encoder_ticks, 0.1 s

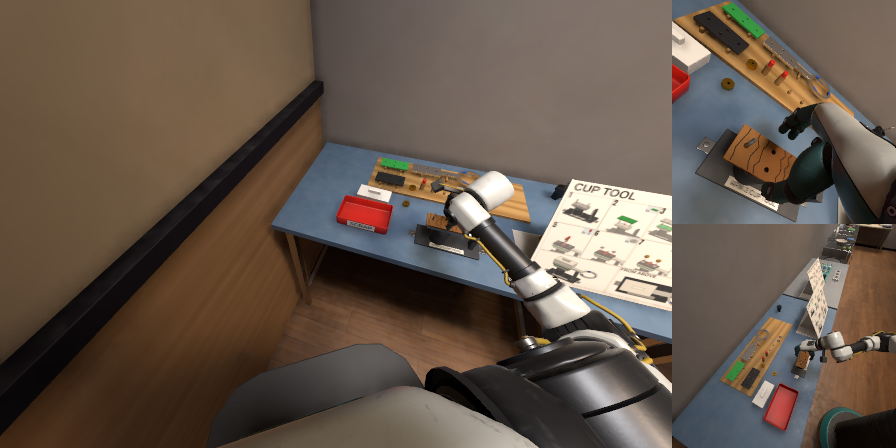R joints 0 51 109 25 -76 49, 439 -492 123, 0 0 -100, 83 -56 0, 67, tips 15 6 125, 24 87 126, 6 87 125, -10 40 66, -21 39 60. Torso joints 444. Base. Head -15 50. Camera 65 -26 663, 62 -16 -77, -26 -97 0
2046,2633,3283,2331,1178,2606,67,15,6,125,24,87,126,6,87,125,-10,40,66,-21,39,60,444,0,0,2048,1877,2617

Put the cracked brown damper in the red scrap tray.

2043,2608,3267,2307,1189,2599,66,15,6,125,24,87,126,6,87,125,-10,40,66,-21,39,60,444,0,0,2048,1877,2617
